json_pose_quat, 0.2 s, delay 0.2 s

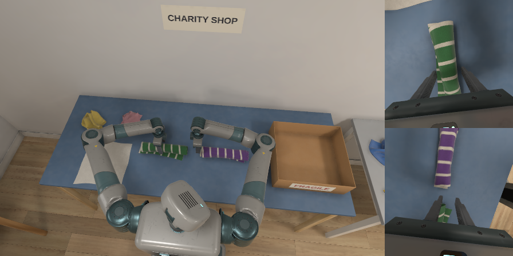R 560 -21 958, 0 0 -100, -100 0 0, 40. L 595 221 863, 0 0 -100, 100 0 0, 78. Base. Camera -100 -79 2245, 53 7 -85, 11 -99 -2
{"right": {"position": [0.560, -0.021, 0.958], "rotation": [0.002, -0.708, 0.707, -0.002], "gripper": 0.040}, "left": {"position": [0.595, 0.221, 0.863], "rotation": [0.001, -0.708, -0.706, 0.000], "gripper": 0.078}, "base": [0.000, 0.000, 0.000]}

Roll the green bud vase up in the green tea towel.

{"left": {"position": [0.595, 0.221, 0.859], "rotation": [-0.003, -0.705, -0.709, -0.001]}}
